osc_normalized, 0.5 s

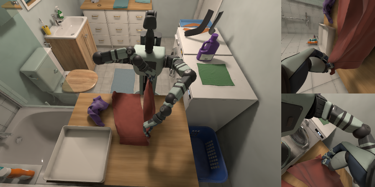R 293 43 1078, 1 -1 -100, -11 99 -1, 0, tips 12 29 103, 18 39 104, 3 38 106, -11 38 102. L 684 69 982, 56 6 -83, -11 99 -1, 0, tips 15 -36 104, 17 -49 105, 3 -40 107, -10 -38 102. Base. Camera 973 63 1821, -58 -8 -81, -14 99 0

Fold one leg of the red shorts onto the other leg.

[0.032, -0.421, 0.016, 0.000, 0.000, 0.000, 0.99, 0.000, 0.000, 0.000, 0.000, 0.000, 0.000, 0.000, 0.000, 0.000, 0.000, 0.000, 0.000, 0.023, -0.241, 0.004, 0.000, 0.000, 0.000, 1.00, 0.000, 0.000, 0.000, 0.000, 0.000, 0.000, 0.000, 0.000, 0.000, 0.000, 0.000, 0.000, 0.000, 0.000, 0.000]
